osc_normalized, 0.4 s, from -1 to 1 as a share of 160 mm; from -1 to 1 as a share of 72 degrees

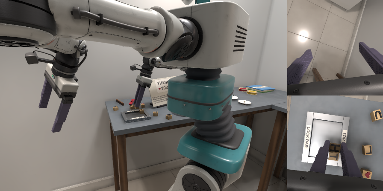R 413 -24 867, 16 27 -95, 85 -53 -1, 27. L 389 432 958, 41 23 -88, 91 -6 41, 115. Base. Camera -171 593 1174, 62 -73 -29, -76 -65 -1

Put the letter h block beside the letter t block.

[-0.006, -0.011, -0.155, -0.003, -0.009, 0.008, 0.67, 0.000, 0.000, 0.000, 0.000, 0.000, 0.000, -0.80, 0.000, 0.000, 0.000]
